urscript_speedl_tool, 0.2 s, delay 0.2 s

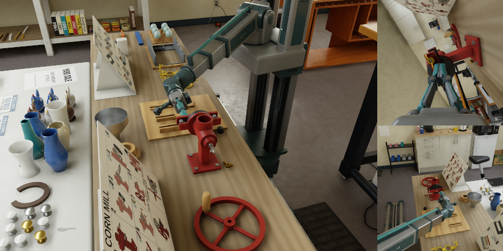R -18 658 985, 24 0 -97, 34 94 8, 0. Base. Camera 771, 0 58 82, 100 1 0

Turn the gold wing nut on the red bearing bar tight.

speedl(in_tool([0.053, -0.059, 0.000, -0.01, 0.00, -0.30]), a=5)
rq_move(255)
set_base([0.000, 0.000, 0.00])
